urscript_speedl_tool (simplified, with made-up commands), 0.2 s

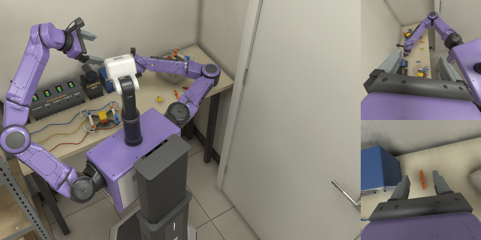R -234 1254 1421, -31 79 53, 87 0 50, 60. L -292 806 1043, 59 63 51, 35 37 -86, 94. Base. Camera 1318, 1 75 66, 100 -2 0

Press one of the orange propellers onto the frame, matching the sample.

right: speedl(in_tool([0.001, 0.000, 0.001, 0.00, 0.00, 0.00]), a=5)
right: rq_move(93)
left: speedl(in_tool([0.000, 0.000, 0.000, 0.00, 0.00, 0.00]), a=5)
left: rq_move(0)
set_base([0.000, 0.000, 0.00])
